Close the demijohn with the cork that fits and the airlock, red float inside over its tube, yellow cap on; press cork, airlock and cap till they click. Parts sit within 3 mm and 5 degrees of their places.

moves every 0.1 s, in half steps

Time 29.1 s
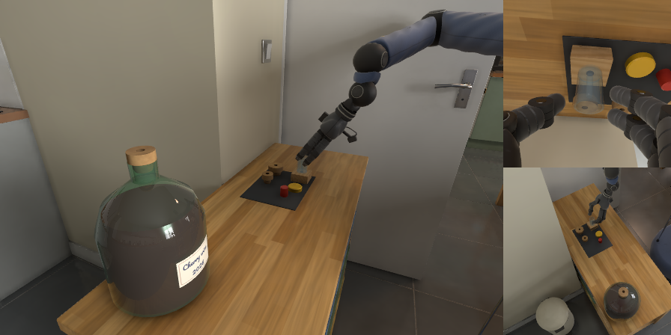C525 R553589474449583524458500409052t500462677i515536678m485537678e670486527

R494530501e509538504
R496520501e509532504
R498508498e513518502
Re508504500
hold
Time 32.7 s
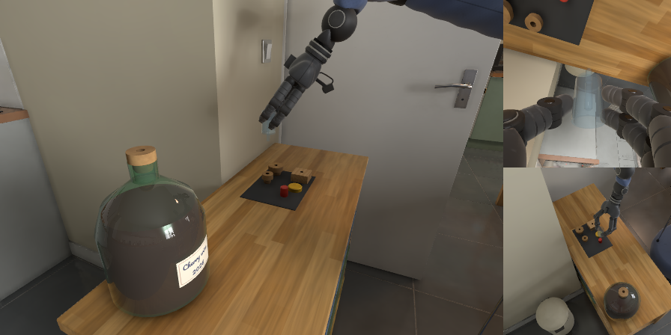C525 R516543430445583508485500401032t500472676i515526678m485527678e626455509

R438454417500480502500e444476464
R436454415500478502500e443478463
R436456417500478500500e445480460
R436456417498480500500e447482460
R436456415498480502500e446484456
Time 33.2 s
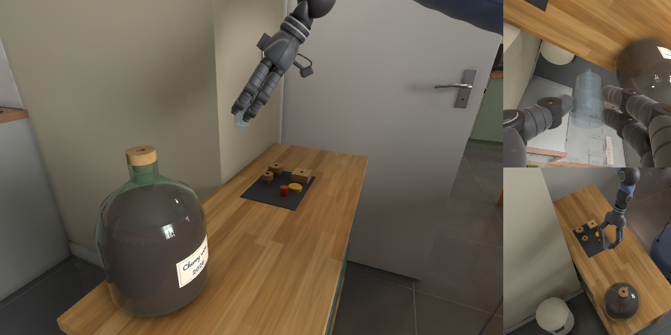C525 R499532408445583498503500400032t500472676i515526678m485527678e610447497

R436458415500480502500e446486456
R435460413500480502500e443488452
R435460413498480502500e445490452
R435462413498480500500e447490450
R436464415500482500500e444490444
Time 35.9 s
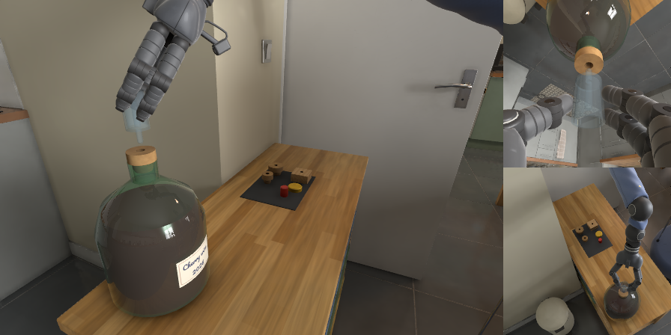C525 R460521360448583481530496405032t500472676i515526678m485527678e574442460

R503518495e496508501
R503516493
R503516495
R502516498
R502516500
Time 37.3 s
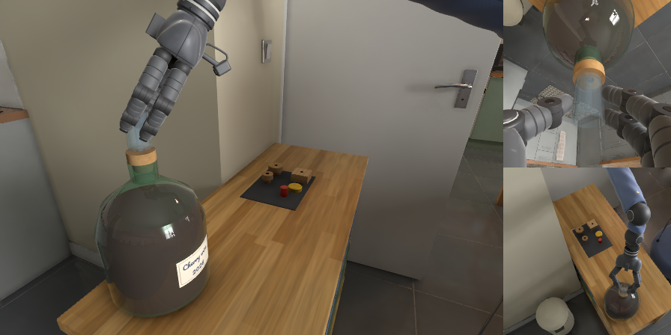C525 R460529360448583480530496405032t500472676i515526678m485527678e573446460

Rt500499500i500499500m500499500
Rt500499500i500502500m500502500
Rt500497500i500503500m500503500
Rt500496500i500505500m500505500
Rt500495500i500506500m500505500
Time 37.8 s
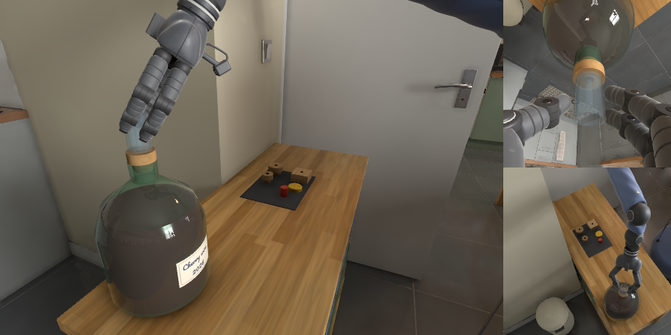C525 R460529360448583480530496405040t500468677i515530678m485531678e573446460

Rt500496500
hold
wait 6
R502486498
R504466497
R504446497
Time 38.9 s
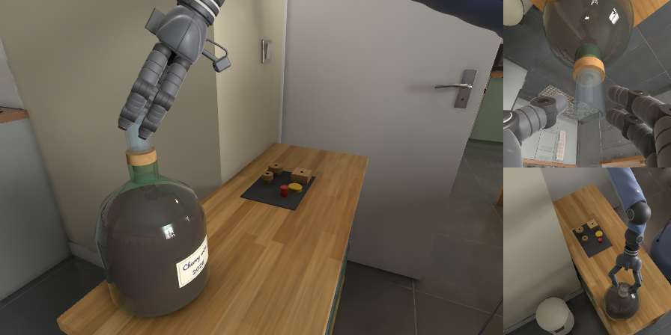C525 R460526360448583480530496405046t500465677i515534678m485534678e573444460

R502438498e511474494
R502452498e507478493
R502474498
hold
hold
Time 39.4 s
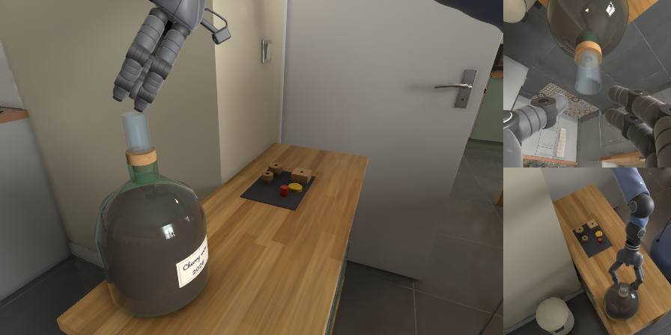C525 R460516360448583480530496405046t500465677i515534678m485534678e575439459

hold
R502498498
R502498498502500498500t500505500i500495500m500495500
R499500496503500495500
R499500496502500491500t500505500i500495500m500495500
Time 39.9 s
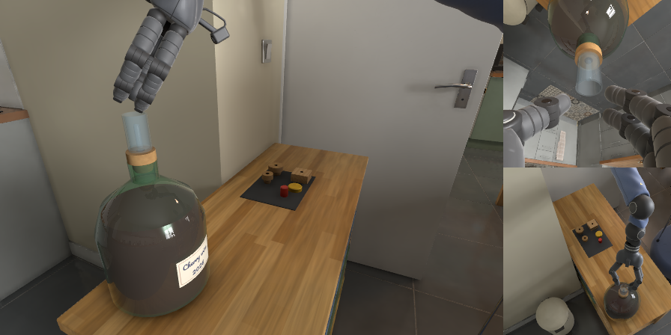C525 R460517360450585481530497405038t500469677i515530678m485530678e575439458

R499500496504500489500t500505500i500495500m500495500
R499498496505500487500t500505500i500495500m500495500
R499498496507500484500t500505500i500495500m500495500
R499498496507500482500t500505500i500495500m500495500
R499498496509500482500t500505500i500495500m500495500
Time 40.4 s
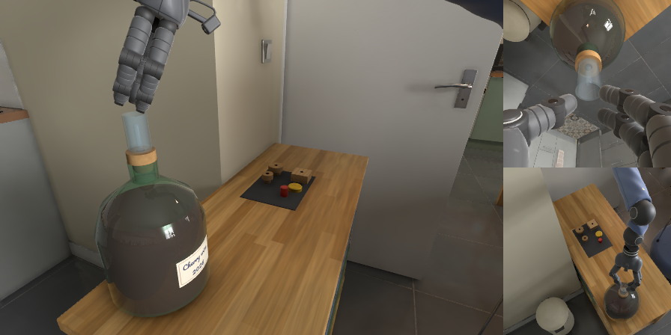C525 R460518360461591485530497405025t500476676i515523678m485523678e571437449

R499498496509500482500t500505500i500495500m500495500
R499498494509500482500t500505500i500495500m500495500
R499498494509500482500t500505500i500494500m500495500e481482435
R497498496508500480500t500505500i500494500m500494500e487470425
R499498496508500480500t500505500i500494500m500494500e489464416
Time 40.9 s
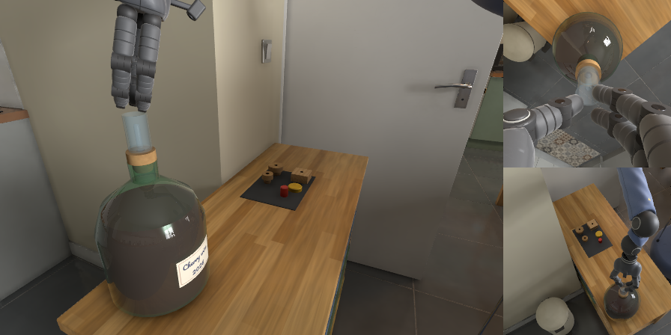C525 R459518360479597491529498404007t500485676i515514678m485515678e567431434

R499500496509500482500t500505500i500494500m500494500e490466412
R499500496509500482500t500505500i500494500m500494500e490474412
R499500496509498482500t500505500i500495500m500494500e486484413
R499500496507500484500t500504498i500496498m500496498
R499500496505500487500t500514494i500488495m500489495e487496425
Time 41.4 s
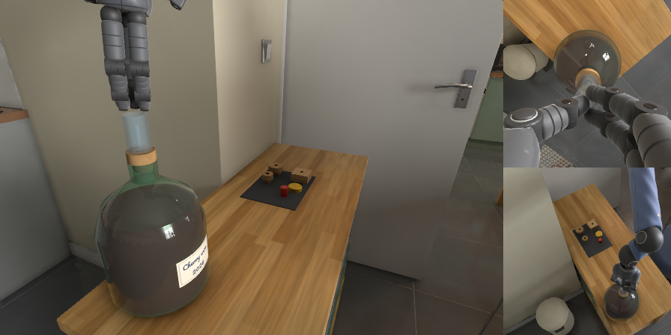C525 R459519360494600497530499404000t500492676i515507677m485507677e565424414

R499500496506500489500t500524487i500480490m500481490
R499498496506500491500t500526485i500479489m500479489
R501502496t500519489i500484492m500484492
R502508498t500511494i500490496m500490496
R502510500t500506497i500495498m500495498
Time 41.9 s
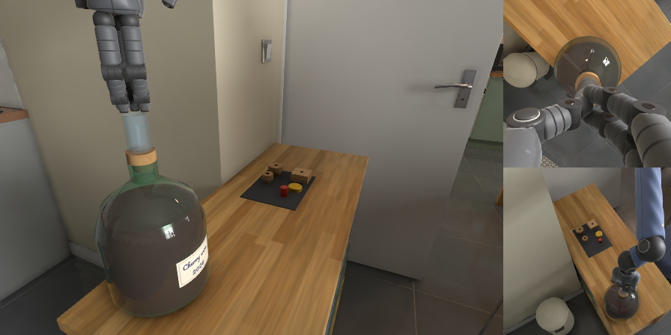C525 R459520360500600500530500404000t500495675i515504677m485504677e563424403

R502512498t500500499i500499500m500499500
R502514498t500497501i500502501m500502501
R502520498t500498500
R502526498m500503501
R500532498
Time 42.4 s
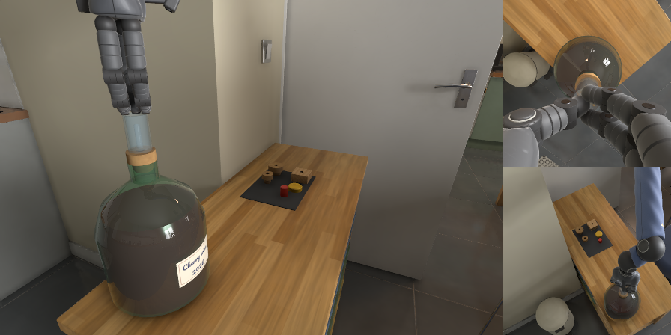C525 R459521359499600500530500404000t500492675i515503675m485503675e562425404

R500536498i500504502
R500540500
R500542500t500499500i500505503
Ri500505504
R500534502m500506504
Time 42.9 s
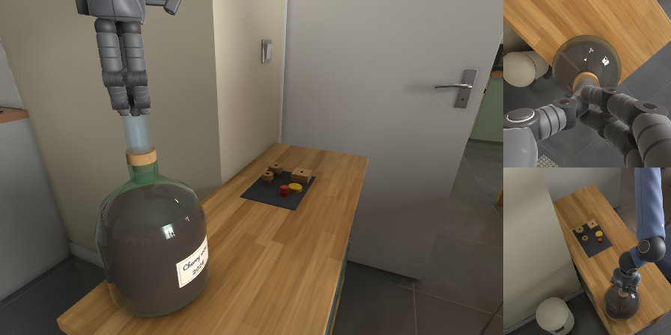C525 R459522359499600499530500404000t500490675i515502673m485502673e562426404

R499524504i500506505
R499516504
R500508502
R502506500
hold
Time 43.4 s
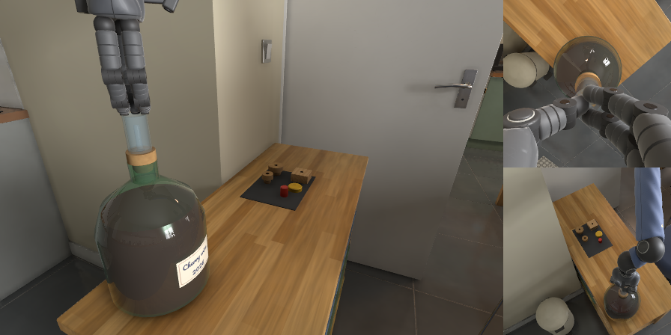C525 R459521359500600500530500404000t500491675i515504675m485505675e562426403

Rt500506498i500499501m500499501
Rt500518491i500489496m500489496
Rt500528483i500481490m500481490
R505496503t500523486i500485492m500485492
R508472509t500504496i500501499m500501499
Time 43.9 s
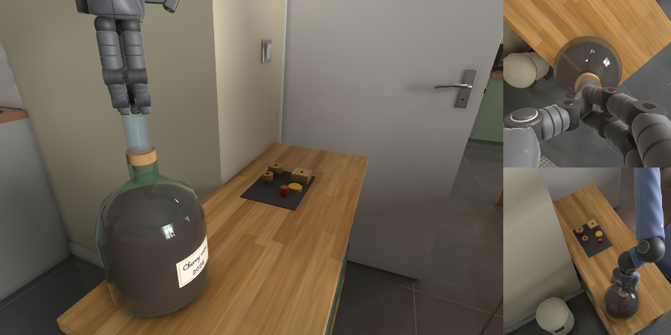C525 R459521360500600500530500404000t500495673i515503675m485503675e562425404

R521460522499500504500t500482502i500520503m500520503e529466533
R542468538496500511500t500475503i500523503m500522503e544458587
R558488556495500515500i500522503m500521503
R562506563493500518500i500511501
R557520562493500518500
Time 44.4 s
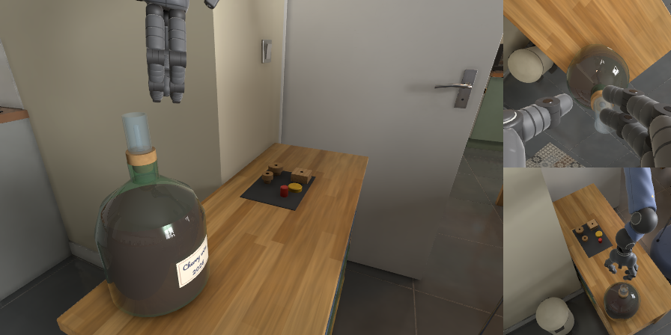C525 R470517372488599496530500405035t500470676i515528678m485527678e574417428

R557528560494500520500
R561534561492498522500e563522640
R566538564492498522500e571528641
R569544570490500522500e575540640
R570548572491500524500e579550639
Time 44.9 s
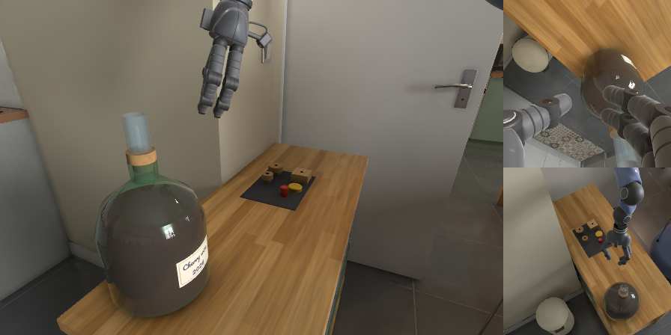C525 R484526388470595491530500405036t500470676i515528678m485528678e592423465

R570554574492500522500e584558632
R570554574492498520500e586564621
R570558572493498518500e586568613
R568556572495500515500e587570605
R568560572497500513500e587574595
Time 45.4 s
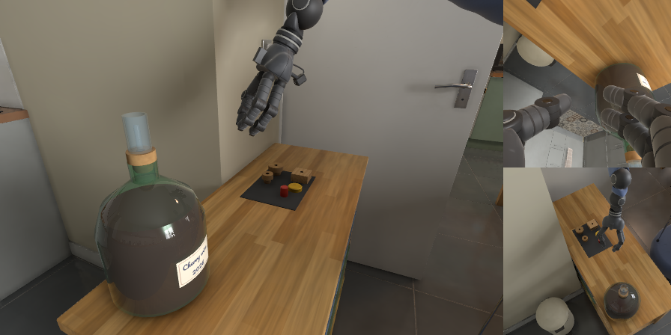C525 R504543409452587485530500405036t500470676i515528678m485528678e615438495

R565558570496498511500e589576586
R565560570498498509500e592576579
R565562568497500507500e590580572
R563564569e588578564
R563564569e587582556
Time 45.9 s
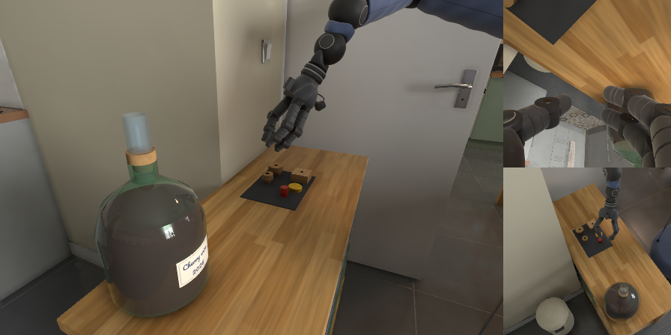C525 R520559428447583482531500405036t500470676i515528678m485528678e638457514

R561564567502500498500e584598552
R560566565503500495500e579600545
R556568564502500491500
R550566557504500489500
R537558541504500489500e529546512
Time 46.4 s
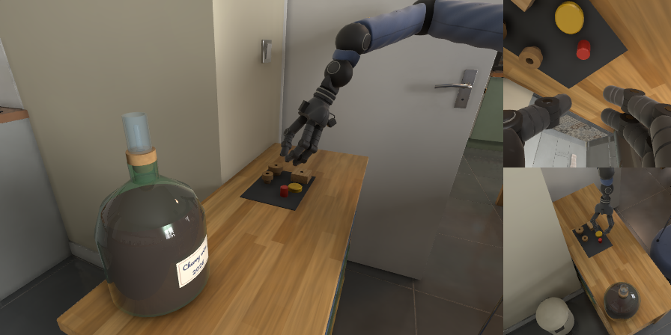C525 R535577444452586484531500405036t500470676i515528678m485528678e656477524

R524548526504500491500e514540509
R513528514503500493500e505526505
hold
R502496498
hold
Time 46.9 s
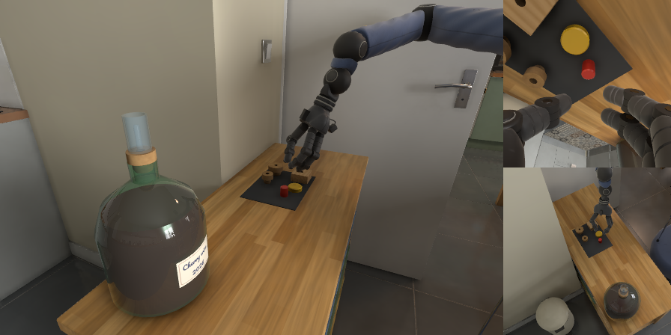C525 R537583447455588485531499405036t500470676i515528678m485528678e658482525

hold
hold
hold
R500496498
hold
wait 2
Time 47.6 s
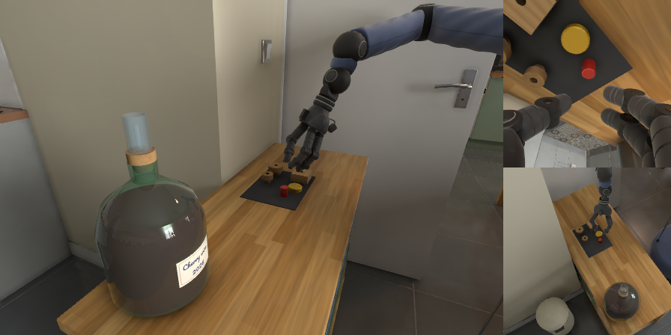C525 R537582447456588485531499405036t500470676i515528678m485528678e658482525

R495512497503500493500
R489524494505500487500
R484530493508500478500
R486528493511500471500
R486524493512500467500
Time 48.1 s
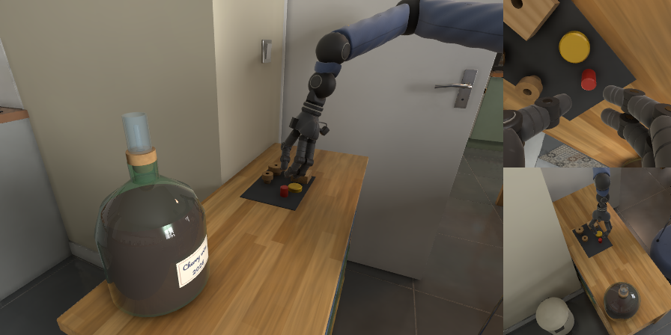C525 R534590447472595490532499405036t500470676i515528678m485528678e642477521

R486524493512500467500e386462452
R489526494512500467500e389466447
R489528496512500469500
R491532494511500475500
R493538495509500482500
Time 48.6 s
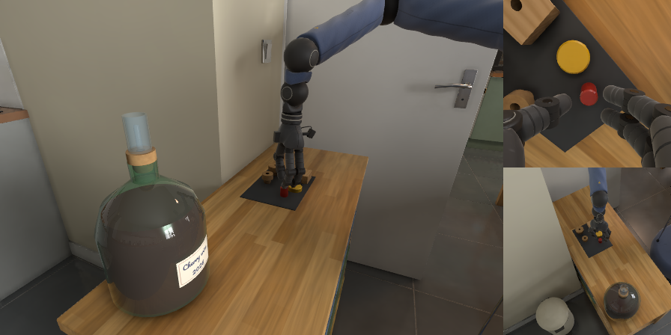C525 R532598446497600499532500405036t500470676i515528678m485528678e615469508

R497534496
R500524498502500498500
R502512498
R502502498500500500500
hold
hold
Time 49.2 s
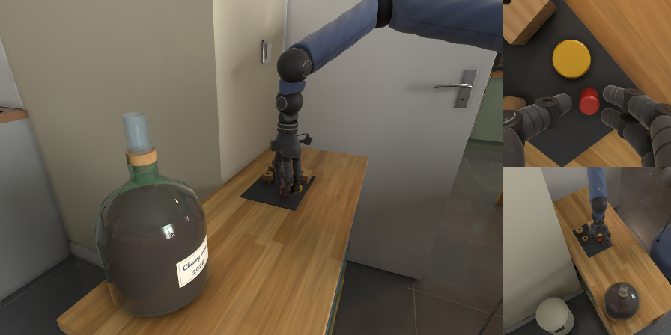C525 R531603446500600500532500405036t500470676i515528678m485528678e609472506

Rt500504500i500495500m500495500
hold
R499496496t500504500i500495500m500495500
Rt500504500i500495500m500495500
Rt500504500i500495500m500495500
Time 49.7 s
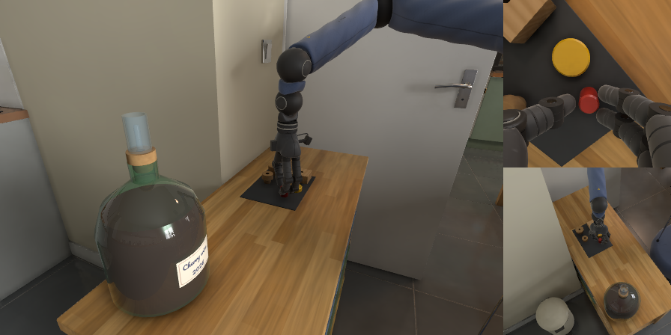C525 R531603446500600500532500405025t500475676i515523678m485523678e609472506

Rt500504500i500495500m500495500
Rt500504501i500495500m500494500
Rt500504501i500495500m500495500
R502498498t500499500i500499500m500494500
Rt500502499i500499499m500499499
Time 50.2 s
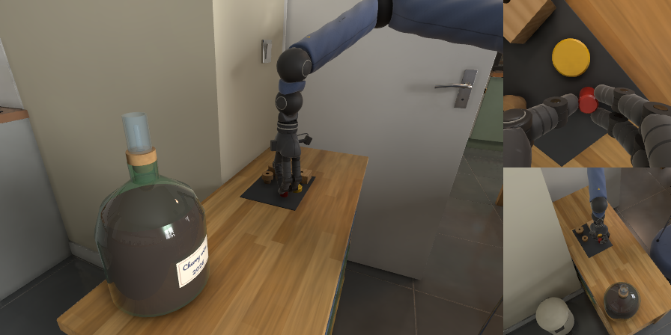C525 R531603446500600500532500405016t500478677i515517678m485515679e609472506

Rt500504498i500497499m500498499
Ri500498499m500500499
Rt500504499m500499499
Rm500498499
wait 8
R502486498
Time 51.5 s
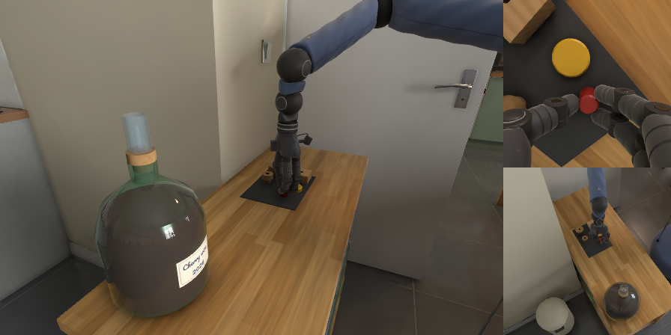C525 R531603446500600500532500405015t500479677i515518678m485516678e609472506

R502468498
R500442498e512472500
R499420496e514460497
R491406484e504454489
R477402468e487454478
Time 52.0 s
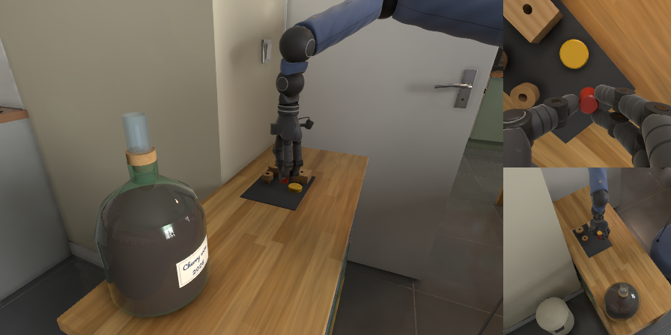C525 R530588445499600500532500405015t500480677i515518678m485516678e612463505

R464406454e470454465
R456410446e463454459
R455416442e458456453
R453416438e457456451
R453420438e457442439
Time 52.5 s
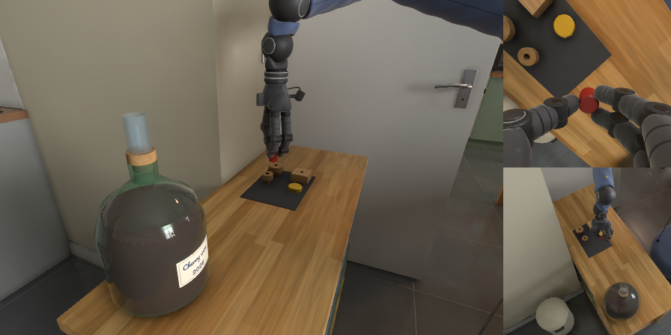C525 R519565431500600500531500405015t500480677i515518678m485516678e603450494

R450420437e461428430
R450422435e461438430
R450424435e461456437
R448426433e460460433
R448428433e465440417
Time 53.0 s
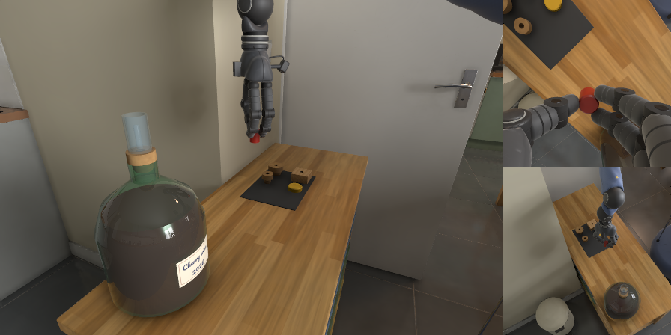C525 R505546415500600500531500405015t500480677i515518678m485516678e593435476

R447430431e466440413
R447428429e465456419
R447430429e462472424
R445432430e463472418
R445434430e470456402
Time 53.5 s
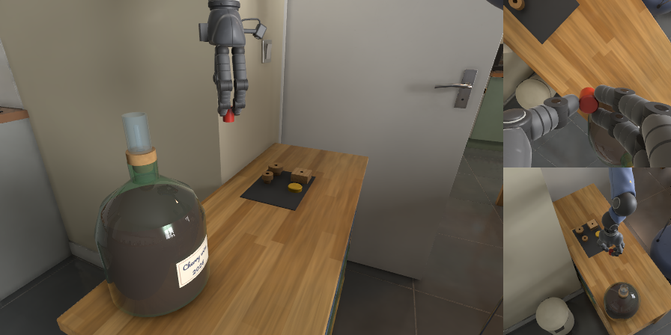C525 R491528398500600500531500405015t500480677i515518678m485516678e584422454

R444436428e472458393
R446434427e469472398
R444438426e464488401
R442440426e462492395
R442446424e467488380
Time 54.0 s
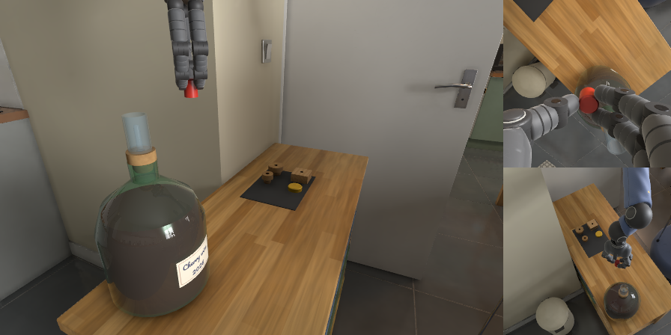C525 R475512379500600500531500405015t500480677i515518678m485516678e576414426

R442450424e472488373
R441454422e469500369
R447466431
R456482444
R472492463
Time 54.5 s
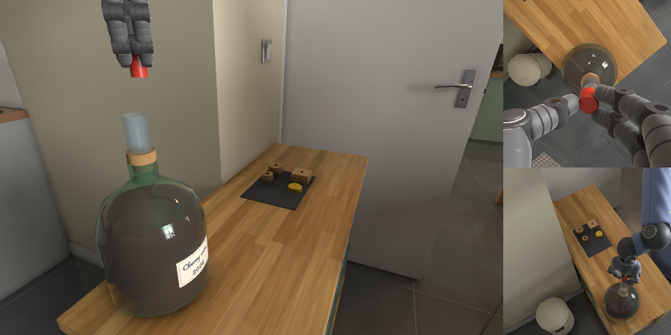C525 R460502361500600500531500405015t500480677i515518678m485516678e570414396

hold
R501496496
hold
hold
hold
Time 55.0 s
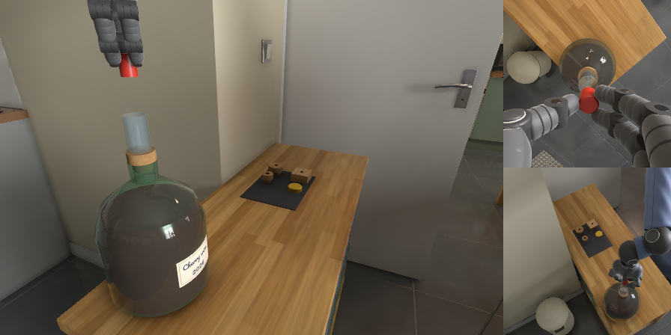C525 R459502359500600500531500405015t500480677i515518678m485516678e569415393

hold
R504500497
R504500497
hold
hold
